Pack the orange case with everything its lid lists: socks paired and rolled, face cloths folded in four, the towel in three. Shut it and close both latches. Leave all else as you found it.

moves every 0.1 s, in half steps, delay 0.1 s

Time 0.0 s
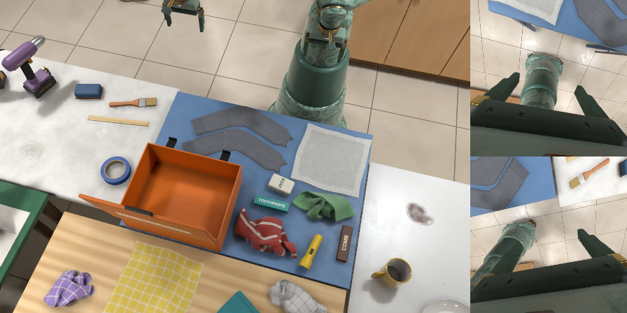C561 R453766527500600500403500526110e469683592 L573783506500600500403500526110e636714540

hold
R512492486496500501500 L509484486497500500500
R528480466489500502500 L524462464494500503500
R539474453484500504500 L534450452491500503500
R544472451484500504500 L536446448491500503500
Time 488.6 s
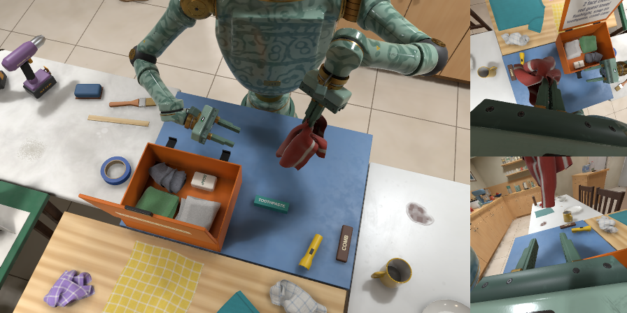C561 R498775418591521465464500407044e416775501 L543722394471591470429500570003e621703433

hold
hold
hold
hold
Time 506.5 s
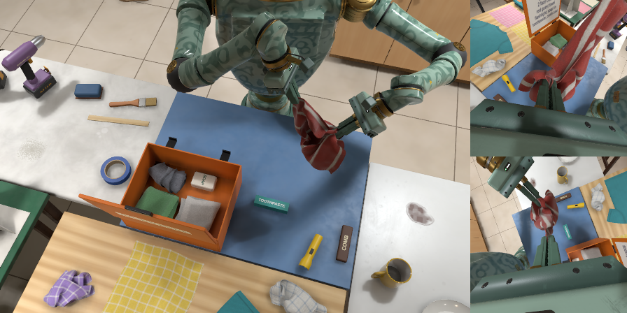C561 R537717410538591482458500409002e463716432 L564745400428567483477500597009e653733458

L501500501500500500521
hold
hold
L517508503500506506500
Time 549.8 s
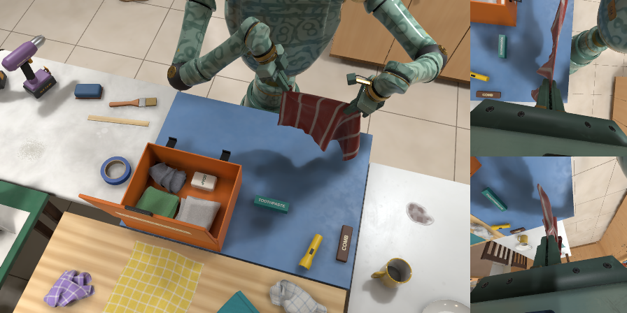C561 R537757451549584478540502592002e454757465 L581762433463592517542500591002e647745468

hold
hold
hold
hold
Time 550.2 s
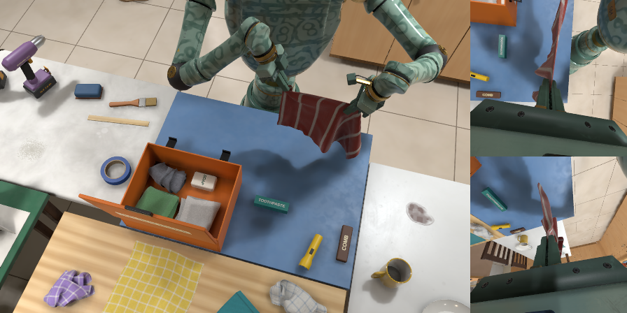C561 R537757451549584478540502592002e454757465 L581762433463592517542500591002e647745468

hold
hold
hold
hold
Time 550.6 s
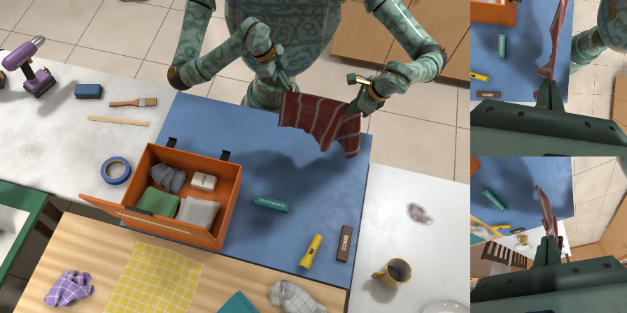C561 R537757451549584478540502592002e454757465 L581762433463592517542500591002e647745468

hold
hold
hold
hold
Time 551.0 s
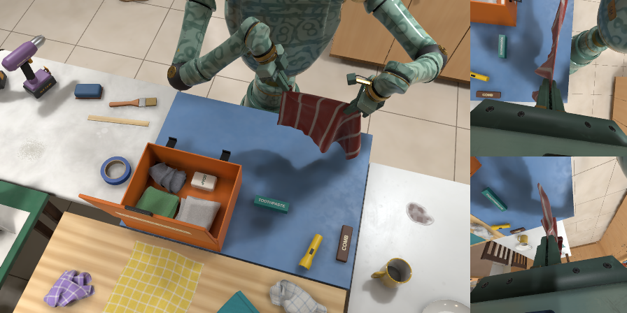C561 R537757451549584478540502592002e454757465 L581762433463592517542500591002e647745468

hold
hold
hold
hold
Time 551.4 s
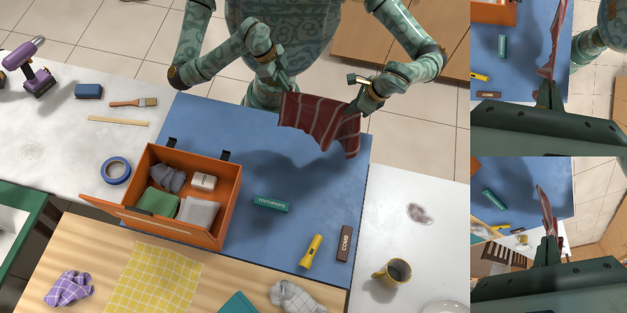C561 R537757451549584478540502592002e454757465 L581762433463592517542500591002e647745468

hold
hold
hold
hold
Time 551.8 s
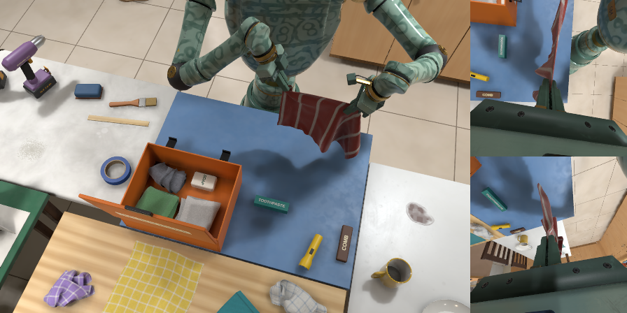C561 R537757451549584478540502592002e454757465 L581762433463592517542500591002e647745468

hold
hold
hold
hold
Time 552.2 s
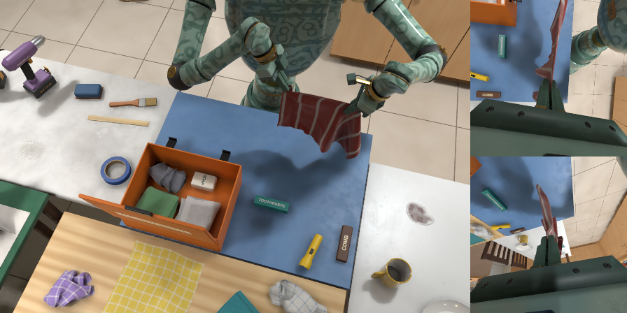C561 R537757451549584478540502592002e454757465 L581762433463592517542500591002e647745468

hold
hold
hold
hold
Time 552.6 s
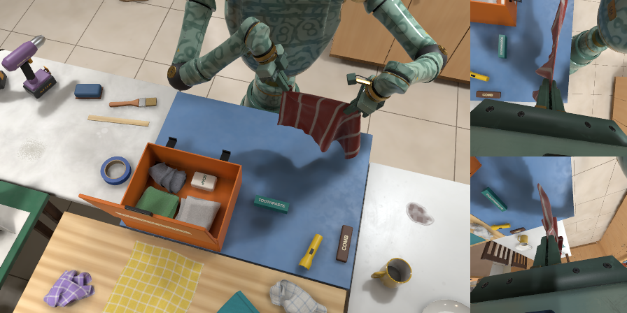C561 R537757451549584478540502592002e454757465 L581762433463592517542500591002e647745468

hold
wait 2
R507516510503504503500 L510514507
R515532519506508503500 L518530516500500500500e523508525
R519538521507508502500 L521536519499500499500e524510529
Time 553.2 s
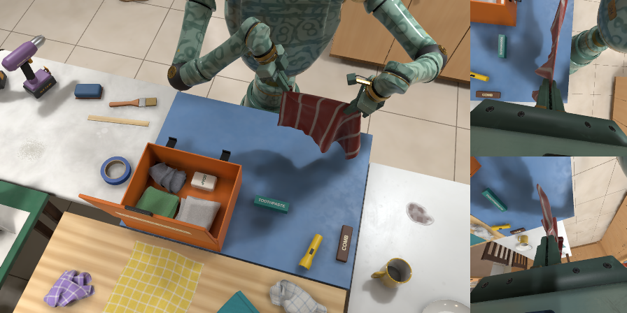C561 R538759452548585477541501591002e455758466 L582763433463592517542500591002e647746469

R519538521506508500500 L521538519
R518538519506510500500e519532518 L518536519
R518538519506510500500 L518536519499500499500
R519538521506508500500 L521538519500500497500
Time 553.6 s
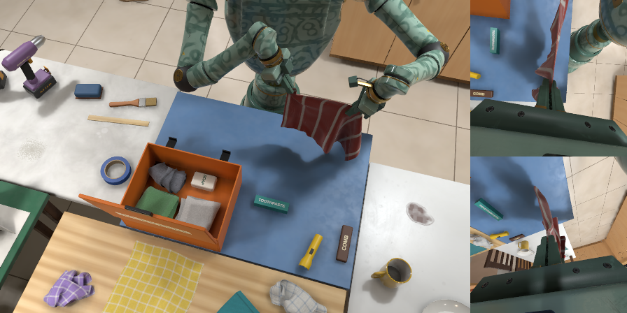C561 R542767456547585478547497588002e459764469 L585772438464592517542500591002e652750476

R519538521506508500500 L519538521
R519538521507508502500 L518538519499500499500
R519538518507510502500 L518538519
R514542512507512499500e513538532 L514540512
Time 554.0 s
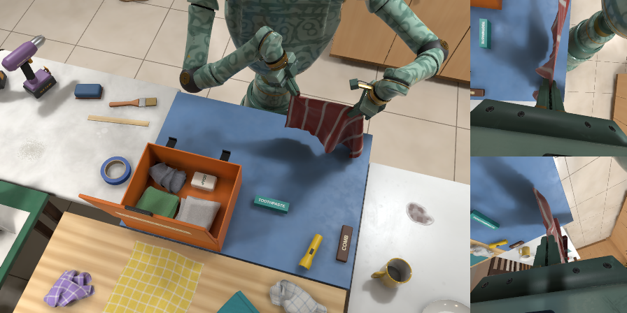C561 R547776460546586479553493585002e462770473 L589780442466593516542500591002e655754483

R508546506507512496500 L510544505500500497500
R506548500506514497500 L506546500
R504546499507514499500 L504544499499500499500e488532517
R499538490509512497500 L500536489497500497500
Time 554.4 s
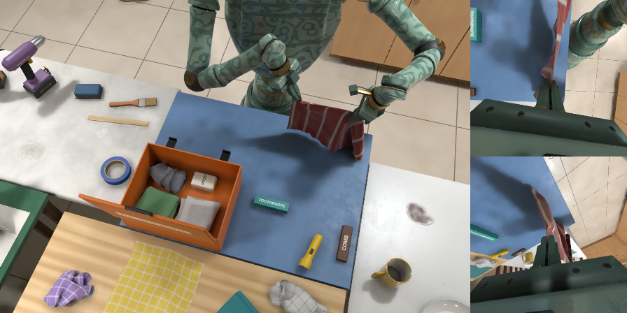C561 R549786461546587479561487578002e464778480 L592790443467593516542500591002e655759488

R491528478509512497500 L494526479
R485524473509512497500 L488520473499500496500
R487522471510512496500 L488522473
R488522473510512496500e492510518 L490522474497500497500
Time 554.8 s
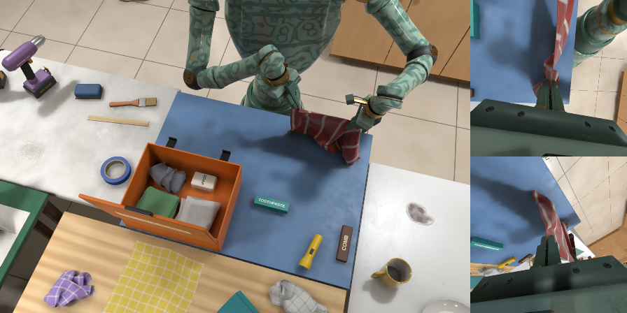C561 R548793457546587481567481571002e462781485 L591797439469594515542500591002e650764487

R490522474509512497500 L491520473497500497500
R488522476509512497500 L491520473497500497500
R487522471509512495500 L488522473497500497500
R486522467510514496500 L487522468499500496500
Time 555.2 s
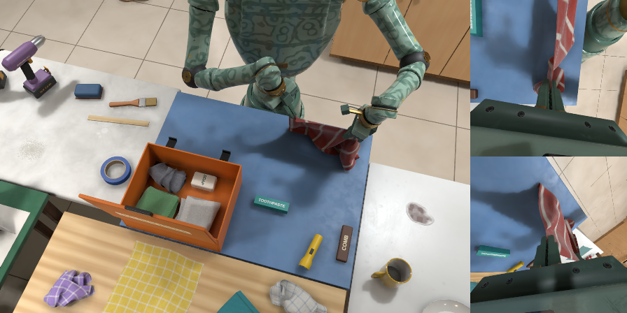C561 R545798451546587483573474563002e461783487 L588802433471595514542500591002e645767483

R484522465511516498500 L487522466500500494500
R484522465511514498500 L489520464502500496500e461512476
R484522465513514496500 L487520466502500496500
R486522464513516496500 L486520464500500494500
